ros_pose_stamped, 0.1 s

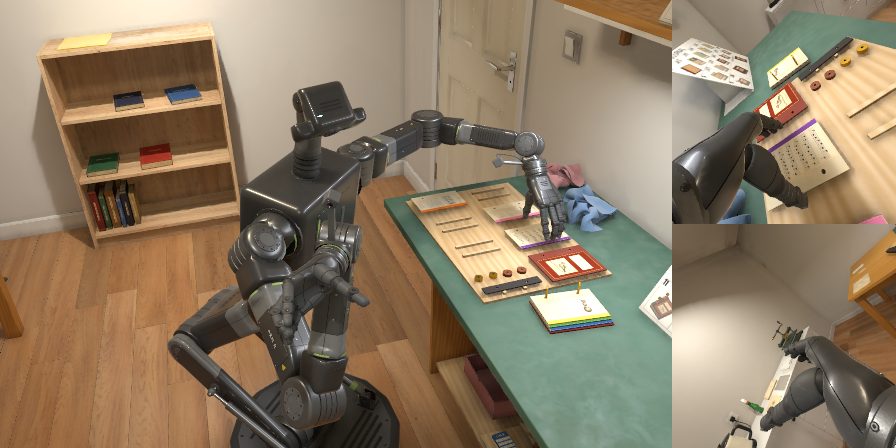R 381 -479 391, 78 -62 4, -62 -78 0, 96, tips 15 -12 123, 21 106 124, 4 106 125, -13 107 122, -28 104 102. L 501 441 50, 1 -1 -100, -69 72 -1, 96, tips 15 14 122, 21 -107 124, 4 -108 125, -12 -108 121, -28 -105 102. Base. Camera 758 -1066 955, -44 74 -51, 88 48 -6
right_pose: {position: {x: 0.3809, y: -0.4790, z: 0.3910}, orientation: {x: 0.654, y: -0.229, z: 0.680, w: 0.239}}
right_gripper: {position: 0.0960}
right_thumb: {thumb_x: 0.0149, thumb_y: -0.0120, thumb_z: 0.1231}
right_index: {index_x: 0.0211, index_y: 0.1056, index_z: 0.1242}
right_middle: {middle_x: 0.0039, middle_y: 0.1062, middle_z: 0.1253}
right_ring: {ring_x: -0.0126, ring_y: 0.1067, ring_z: 0.1216}
right_little: {little_x: -0.0281, little_y: 0.1044, little_z: 0.1022}
left_pose: {position: {x: 0.5006, y: 0.4410, z: 0.0499}, orientation: {x: -0.372, y: 0.928, z: -0.007, w: 0.000}}
left_gripper: {position: 0.0960}
left_thumb: {thumb_x: 0.0151, thumb_y: 0.0136, thumb_z: 0.1222}
left_index: {index_x: 0.0209, index_y: -0.1074, index_z: 0.1236}
left_middle: {middle_x: 0.0042, middle_y: -0.1082, middle_z: 0.1248}
left_ring: {ring_x: -0.0123, ring_y: -0.1084, ring_z: 0.1207}
left_little: {little_x: -0.0280, little_y: -0.1054, little_z: 0.1016}
base: {forward: 0.0000, left: 0.0000, turn_left: 0.000}

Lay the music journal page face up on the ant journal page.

right_pose: {position: {x: 0.3810, y: -0.4789, z: 0.3911}, orientation: {x: 0.654, y: -0.229, z: 0.680, w: 0.239}}
left_pose: {position: {x: 0.5007, y: 0.4412, z: 0.0463}, orientation: {x: -0.372, y: 0.928, z: -0.007, w: 0.001}}
left_thumb: {thumb_x: 0.0155, thumb_y: 0.0142, thumb_z: 0.1229}
left_index: {index_x: 0.0206, index_y: -0.1079, index_z: 0.1237}
left_middle: {middle_x: 0.0041, middle_y: -0.1080, middle_z: 0.1251}
left_ring: {ring_x: -0.0122, ring_y: -0.1088, ring_z: 0.1206}
left_little: {little_x: -0.0280, little_y: -0.1054, little_z: 0.1008}
